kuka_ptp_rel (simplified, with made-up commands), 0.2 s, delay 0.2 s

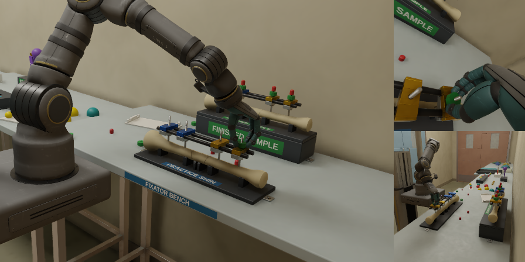R joints -10 26 -73 112 66 40 -67, 376 -333 118, 0 0 -100, 84 -54 0, 16, tips 12 25 104, 20 53 104, 6 52 106. Torso joints 528. Base. Camera -392 -775 423, 76 57 -31, 62 -78 7

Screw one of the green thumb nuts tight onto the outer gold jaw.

PTP_REL {A1 -2.40, A2 13.75, A3 -5.12, A4 -3.06, A5 -4.55, A6 6.36, A7 26.51}
GRIP(0.1)
SET_thumb({thumb_x 1.6, thumb_y 4.5, thumb_z -1.8})
SET_index({index_x -0.3, index_y -3.0, index_z -0.9})
SET_middle({middle_x -0.2, middle_y -1.7, middle_z -0.9})
